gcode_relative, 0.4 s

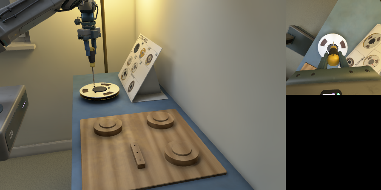R 433 518 1024, 1 0 -100, 76 65 1, 31. Base. Camera 378 -727 1320, 23 89 -40, 97 -25 0

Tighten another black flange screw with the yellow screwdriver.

G91 G1 X0.2 Y-1.4 Z-0.4 A0.1 B0.0 C35.6 S21.6
